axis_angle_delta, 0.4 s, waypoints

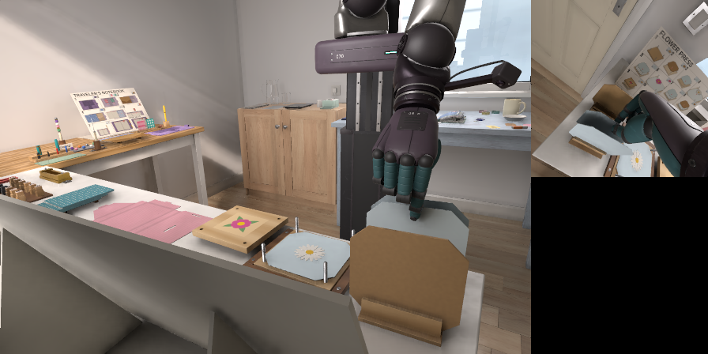R 513 177 134, 0 0 -100, 100 -5 0, 0, tips 15 39 125, 16 54 125, 6 44 74, -10 41 66, -21 39 59. Base. Camera 974 199 331, -83 -46 -31, -46 88 -6

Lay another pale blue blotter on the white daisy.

position: 0.0 -0.1 2.4; thumb: 0.1 0.7 -0.3; index: 0.1 -0.5 -0.3; middle: 0.1 0.0 -0.3; ring: 0.0 0.0 -0.3; little: 0.0 0.0 -0.3
base: 0.0 0.0 0.0
